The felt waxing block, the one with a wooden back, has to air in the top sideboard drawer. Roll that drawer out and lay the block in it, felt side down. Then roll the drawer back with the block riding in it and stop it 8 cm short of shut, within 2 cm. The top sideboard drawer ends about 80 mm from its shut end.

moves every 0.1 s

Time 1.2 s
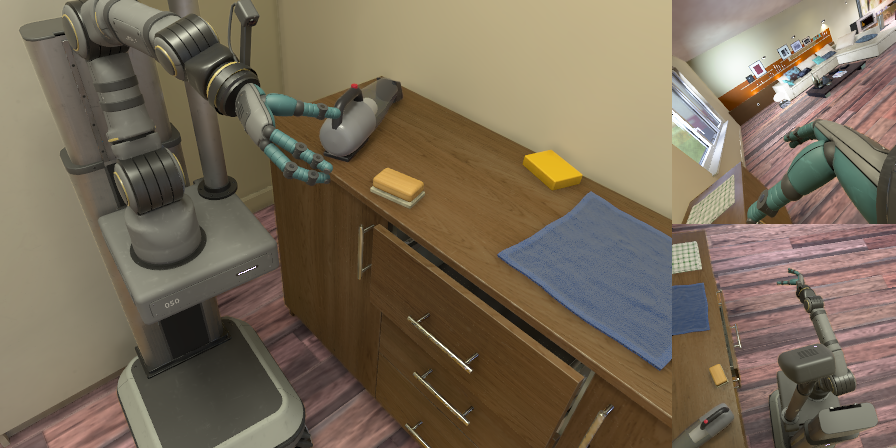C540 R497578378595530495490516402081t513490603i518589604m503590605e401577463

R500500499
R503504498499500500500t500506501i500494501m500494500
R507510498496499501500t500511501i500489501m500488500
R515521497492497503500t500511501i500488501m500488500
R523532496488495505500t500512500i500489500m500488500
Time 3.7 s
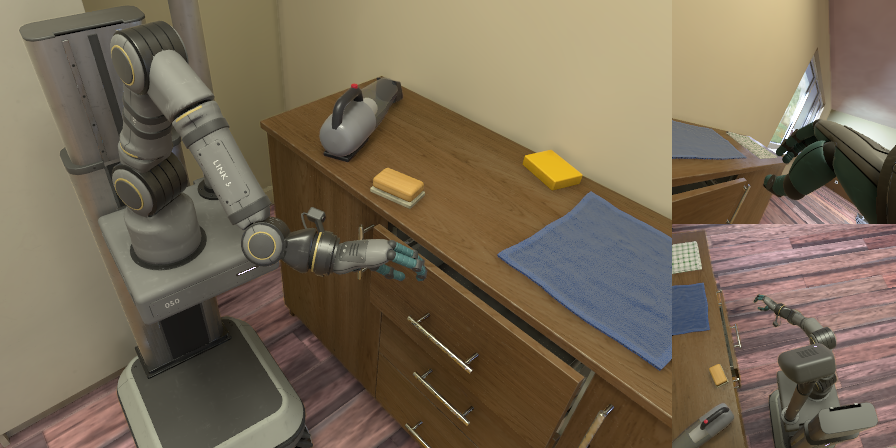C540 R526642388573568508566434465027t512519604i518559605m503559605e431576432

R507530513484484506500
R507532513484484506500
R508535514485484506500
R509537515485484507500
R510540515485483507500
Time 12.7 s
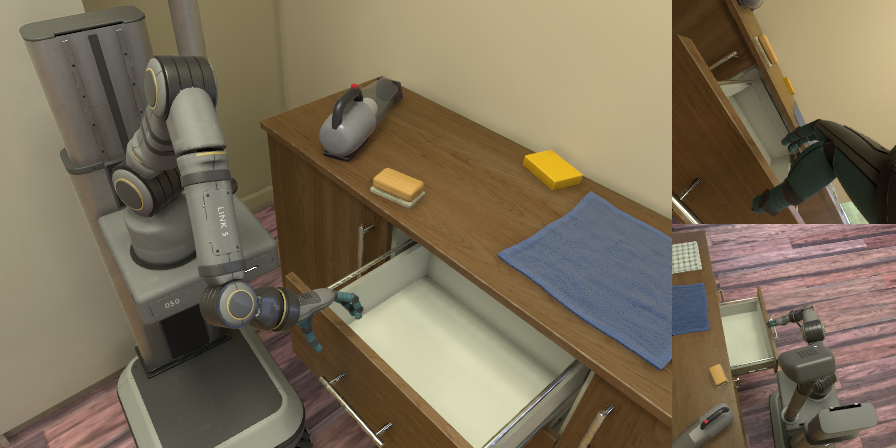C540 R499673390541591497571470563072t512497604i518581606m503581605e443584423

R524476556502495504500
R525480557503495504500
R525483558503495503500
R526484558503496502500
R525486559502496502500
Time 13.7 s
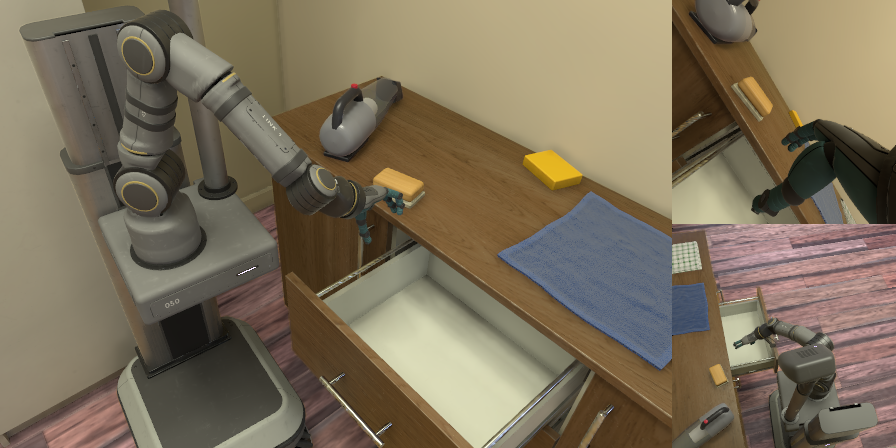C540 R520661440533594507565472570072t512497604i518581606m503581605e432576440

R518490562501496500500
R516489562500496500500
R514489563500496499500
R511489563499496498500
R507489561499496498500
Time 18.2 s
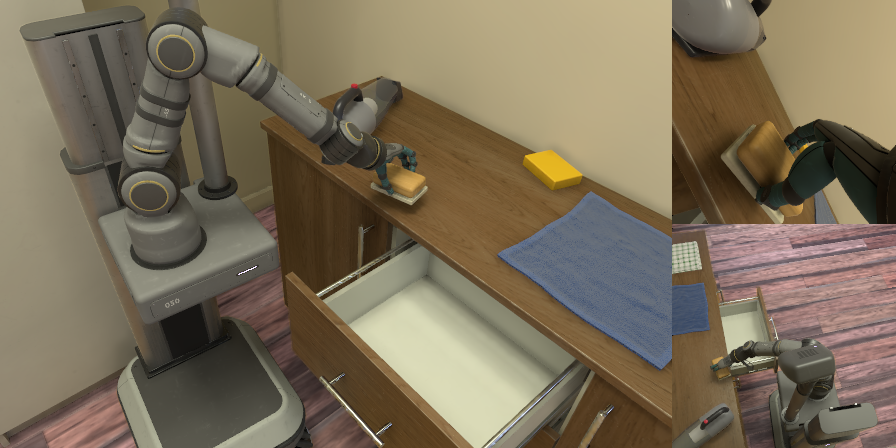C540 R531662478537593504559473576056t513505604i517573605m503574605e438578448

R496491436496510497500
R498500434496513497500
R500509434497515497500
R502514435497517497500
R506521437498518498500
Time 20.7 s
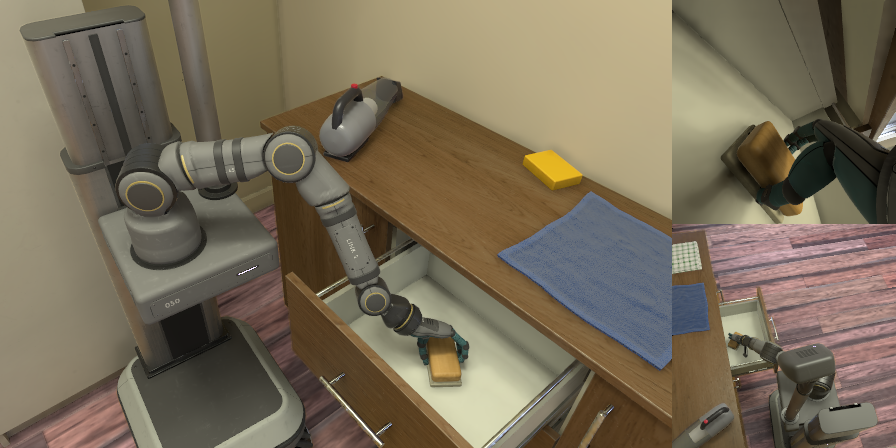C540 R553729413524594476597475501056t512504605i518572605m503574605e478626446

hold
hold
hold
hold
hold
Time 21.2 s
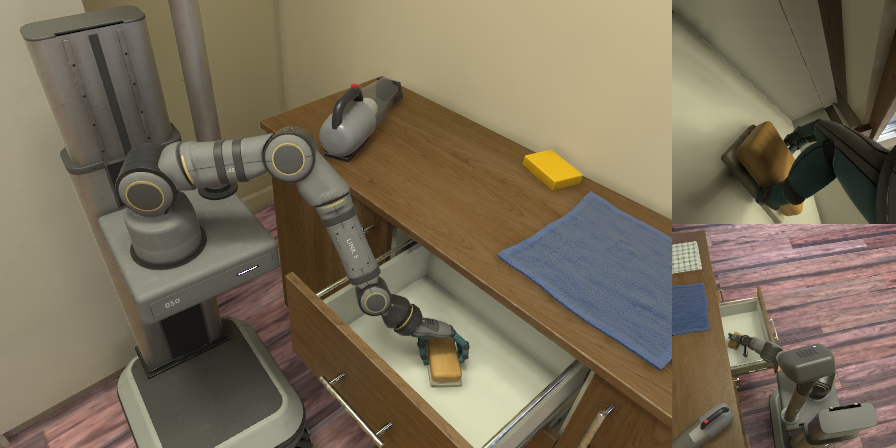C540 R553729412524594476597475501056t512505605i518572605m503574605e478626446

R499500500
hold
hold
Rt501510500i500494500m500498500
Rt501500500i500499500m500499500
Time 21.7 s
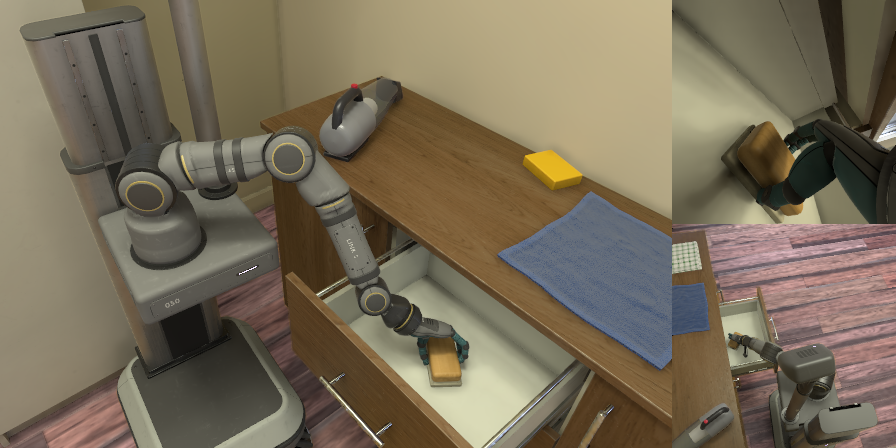C540 R553729413524594476597475501057t512504605i518573605m503575605e478626446

R500500499t500499500i500501500m500501500
Rt500498500i500501500m500501500
Rt500498500i500502500m500502500
Rt500498500i500503500m500503500
Rt500496500i500504500m500504500
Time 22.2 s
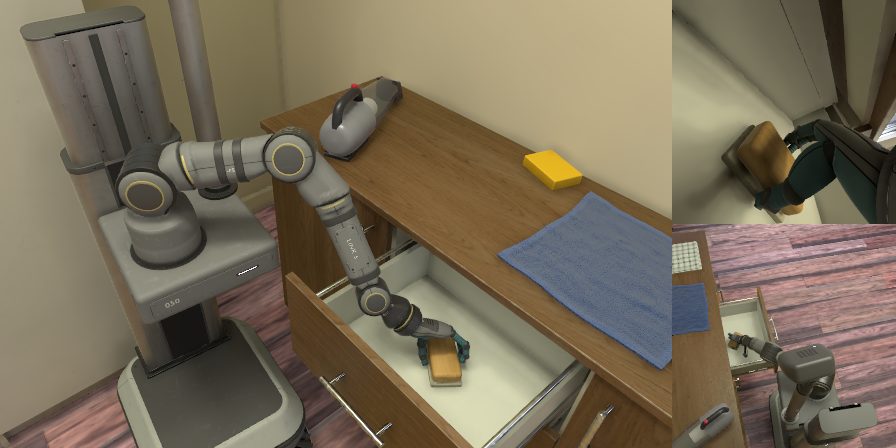C540 R553729413524594476597475501063t511501605i518576605m503577605e478627446

hold
Rt501499500i500503500
hold
R499495500
R499488499
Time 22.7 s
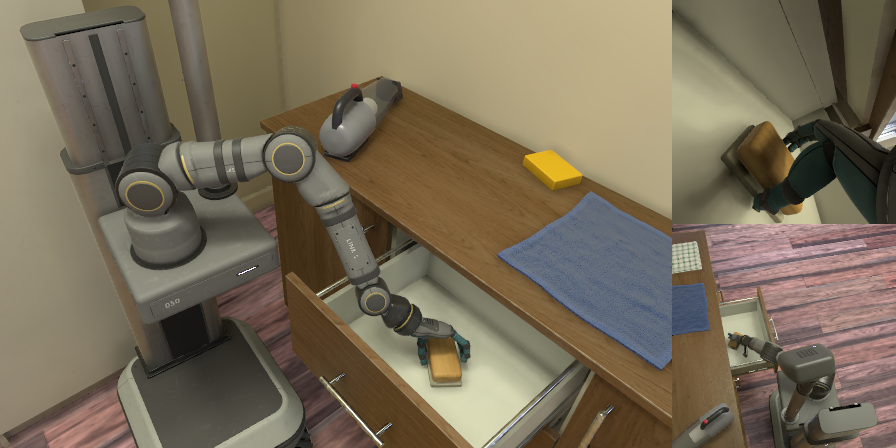C540 R553728413524594476597475501068t512499605i518580605m503580605e478626446

R499473498500499500500
R498458496500498499500e490465499
R495444493499496498500
R492437490498494497500
R488434484498491497500
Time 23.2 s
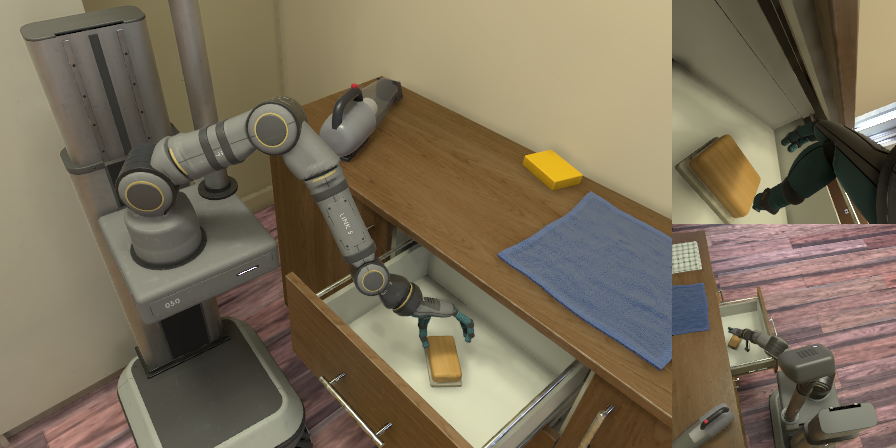C540 R551708410528593475596473507068t512499605i518580605m503580605e474611445

R484435479497488496500
R480438474497486495500e468457475
R475441470496484494500e467463476
R469447466496484495500e468469477
R463453461497483495500e470475477
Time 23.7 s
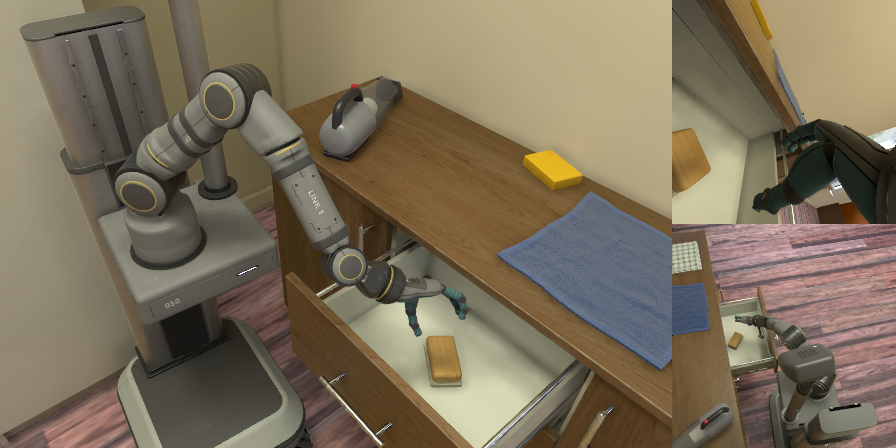C540 R542681398540589478590466529068t512499605i518580605m503580605e460593435

R457462458498484496500
R451470457499485497500
R447480457500487498500
R444491458502489500500
R442503460503491501500
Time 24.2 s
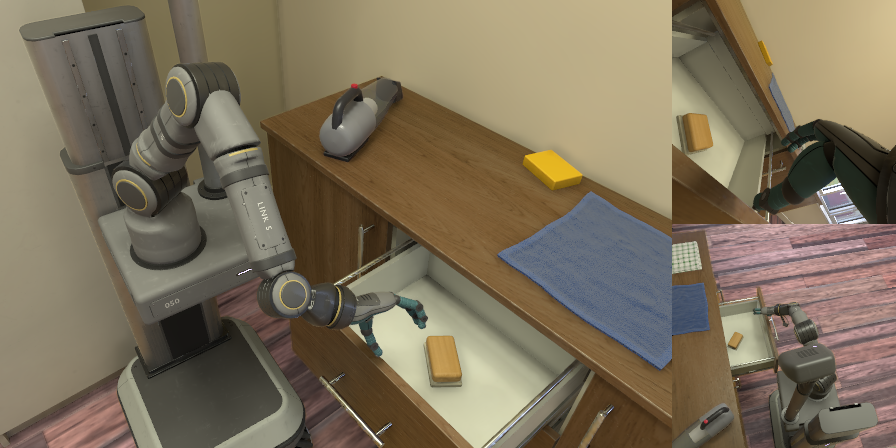C540 R521671380547587486581464546068t512499605i518580605m503580605e450587425

R441516463504492501500
R444528470504492501500
R449540477504491501500e509529465
R457548485504491502500
R464553492503492501500
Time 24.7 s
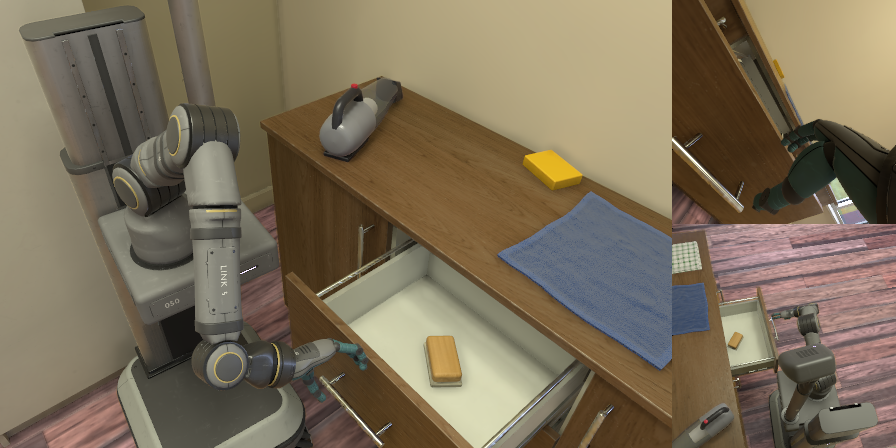C540 R498686370547588497575462554068t512499605i518580605m503580605e452597411

R474549498503493501500
R482539501502495500500
R490525502501497500500
hold
hold
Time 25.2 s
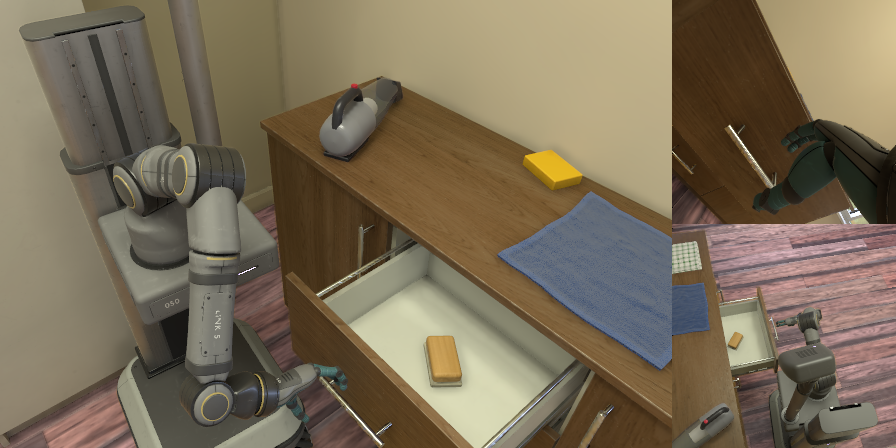C540 R492699370547588502572461558068t512499605i518580605m503580605e454607402

hold
hold
R504504501t500505500i500494500m500494500
R509509503t500511500i500489500m500489500
R514515505t500512500i500488500m500488500
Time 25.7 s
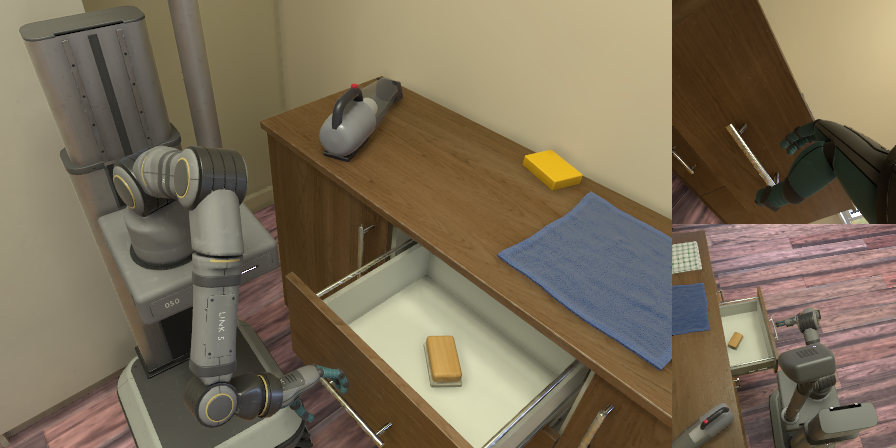C540 R494701371547588502572461558054t512506605i518572605m503573605e454608402

R518518507t500511500i500488500m500488500
R520522507t500510500i500488500m500488500
R520523506t500510500i500495500m500493500
R518523505t500505500i500495500m500495500
R515522503500500500500t500503500i500497500m500497500
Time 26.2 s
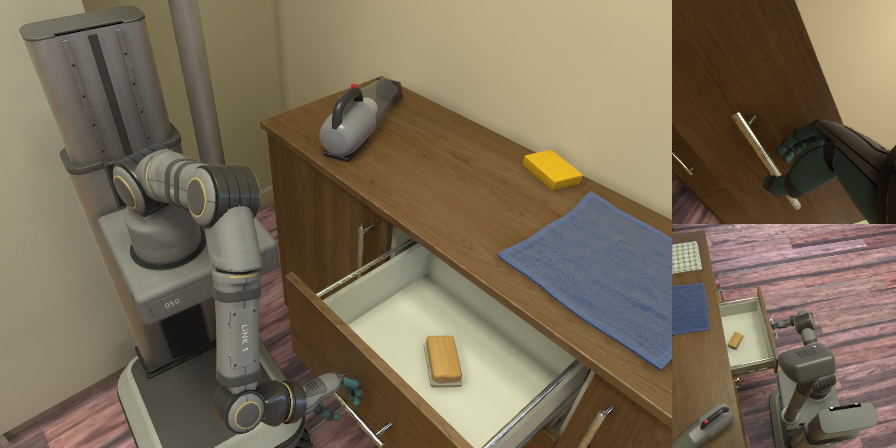C540 R502710374547588502572461558030t512518605i518561605m503560605e458615401

R512519502i500498500m500499500
R509514501t501508498i500495499m500497499
R505508501t500502500i500498500m500499500
Rt501507498i500495499m500497499
Rt500498501i500501501m500500501
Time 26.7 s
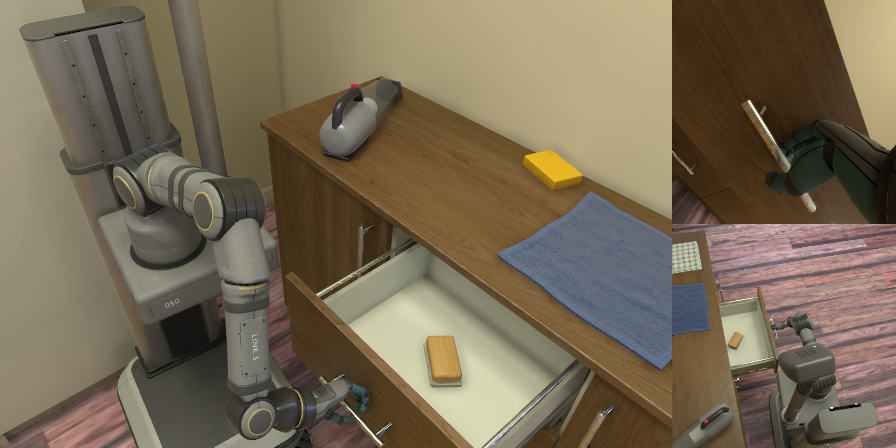C540 R506716374547588502572461558019t513524604i518555605m503557605e459620400

Ri500502500
hold
Rt500502500i500497500m500497500
Rt500506500i500496500m500494500
Ri500496500
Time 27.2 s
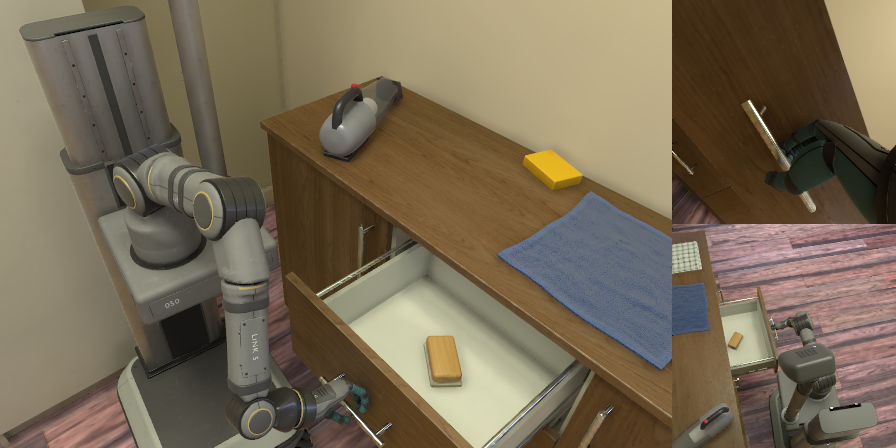C540 R505716374547588502572461558017t513525605i518554605m503554606e459620400

Rt500505500i500495500m500494500
Rt500505500i500495500m500494500
Rt500505500i500495500m500494500
Rt500505500i500495500m500494500
Rt500505500i500495500m500494499
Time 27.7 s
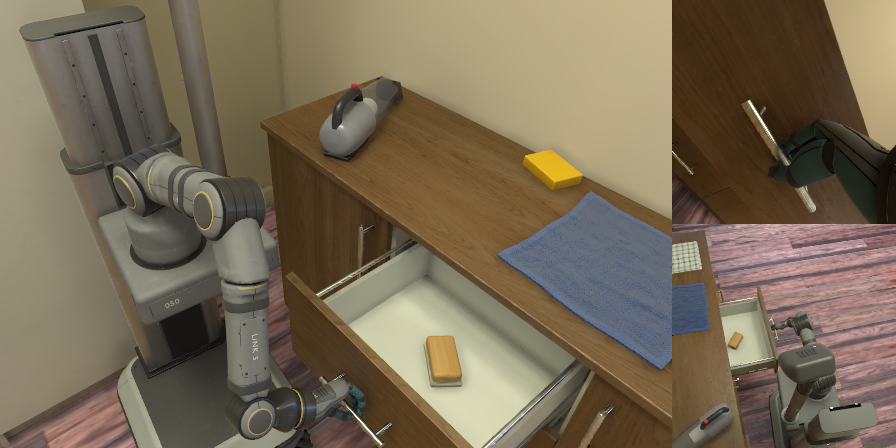C540 R505716374547588502572461558002t513532605i518547606m503545606e459620400

R501500500t500505500i500495500
R504500502t500503499i500497499m500498499
R508500506t501514494i499492496m500496497
R515499512t502523489i499487493m501493496
R523499519t504529484i498485491m501492495
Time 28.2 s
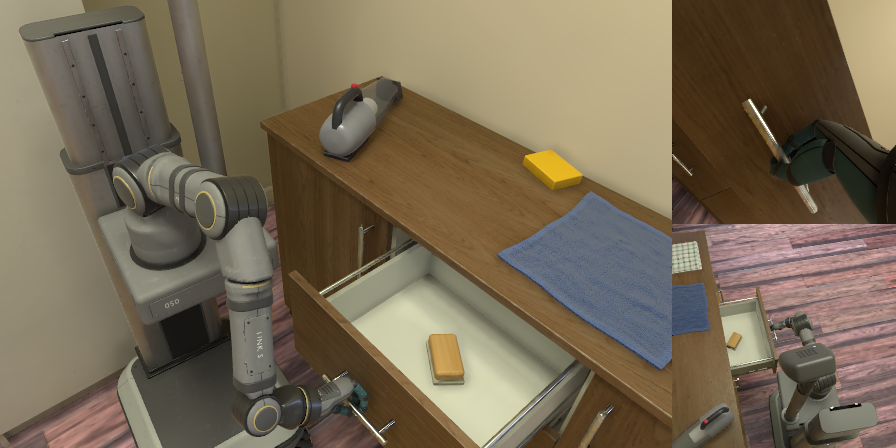C540 R508717376547588502572461558000t513535604i520540603m504540603e460620401

R532498526e513497517
R538498531i496489494m500494497
R541497533t504525486i497488493
R542497534i498486493
R542498534
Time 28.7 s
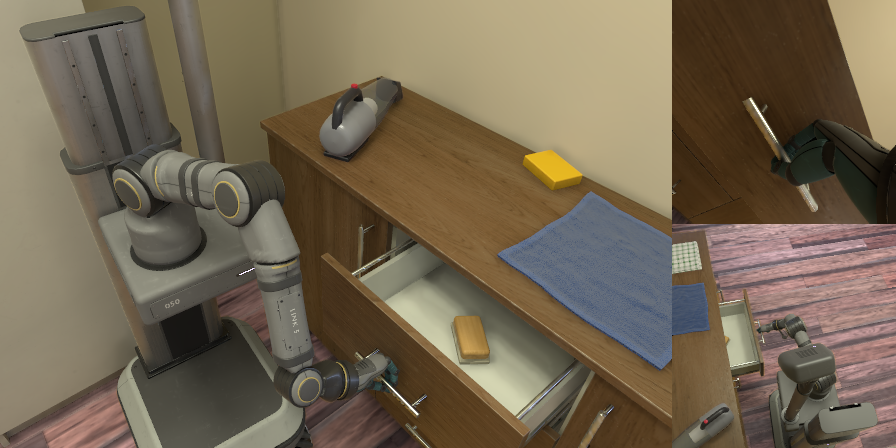C540 R524717389547588502572461558000t513536603i517542604m506538603e465619408

R541498534i499485492
R540498533
R538498531
R532498526
R525498521
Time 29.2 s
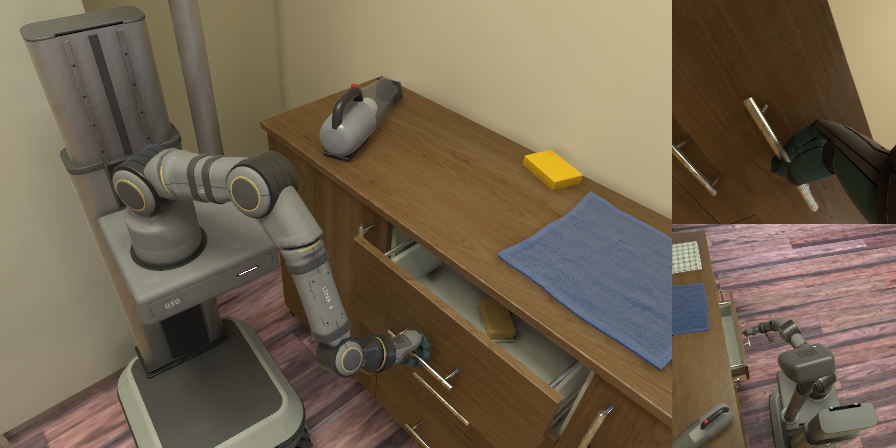C540 R540717402547588502572461558000t513537603i517542604m506538603e470620415

R518498514
R512498510
R507498506
hold
hold
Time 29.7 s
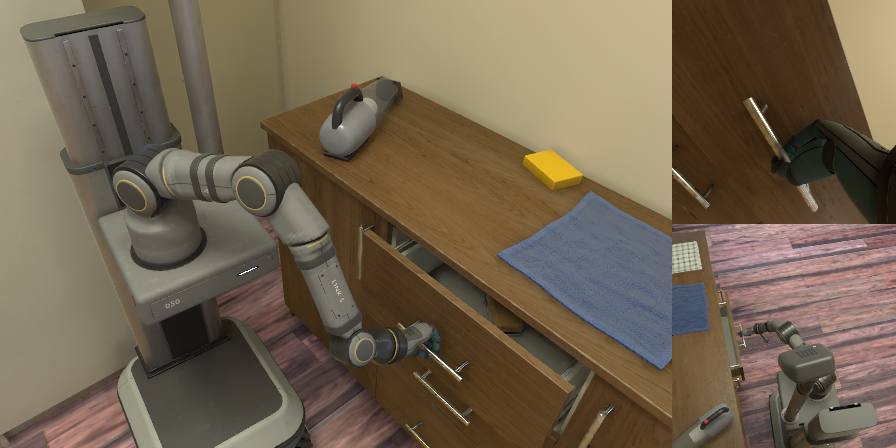C540 R545717406547588502572461558000t513537603i517542604m506538603e471621417

hold
Rt502520490i499488494m498496498
R499497500t501507497i500496498m499499499
R499496500t500499500i500501500m501500500
Rt501499500m502501500
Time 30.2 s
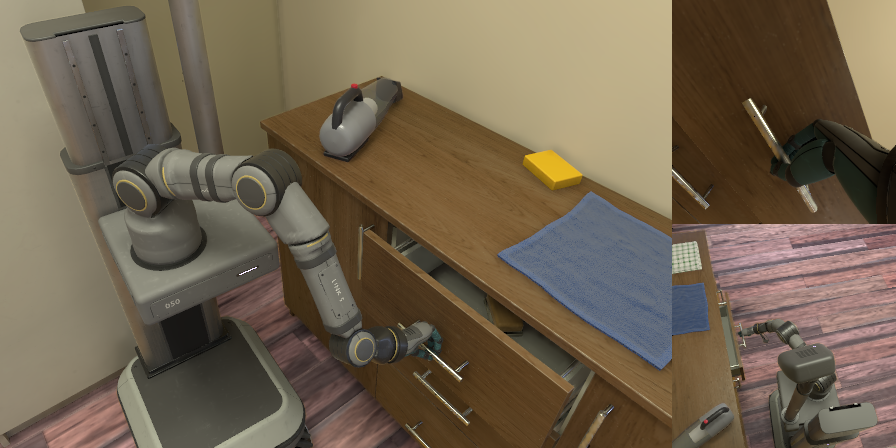C540 R545716406547588502572461558000t513534604i518543604m506539603e471621417

R499496499t500499500i500502500m501502500
R498497499t500498499i500504500m501506500
R498496499t499493500i500508501m501508501
R497495500t499485500i500514501m501517501
R495491500t499479500i500515501m499523501
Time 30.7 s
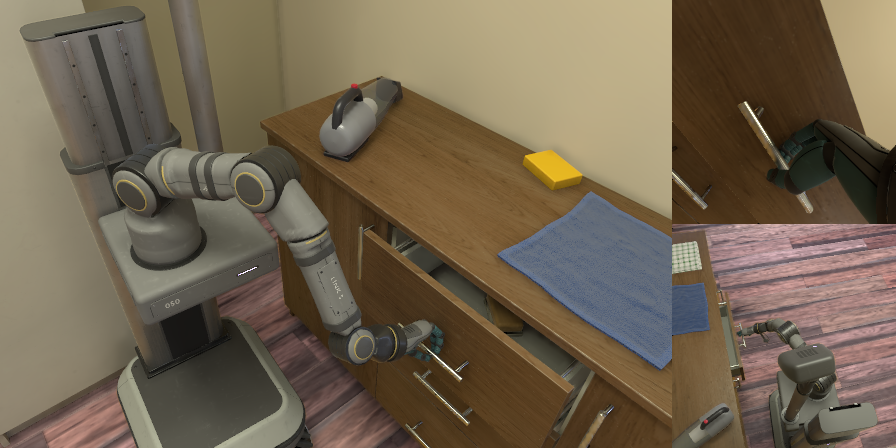C540 R544715406547588502572461558017t513524604i518553605m507552604e471620418

R491487499t500480501i500518501m498522501
R484478496t500483500i500520500m498517500
R477470493m499512500e489470505
R469463489m498507500
R463461486
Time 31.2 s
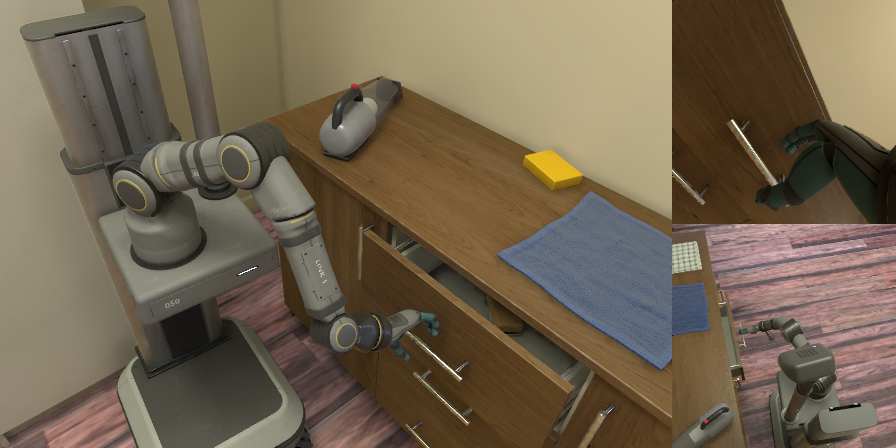C540 R536703404547588501572461558059t513504604i518575605m504575605e467609419

R461465483
R463471482
R471479485
R479486489
R488493494
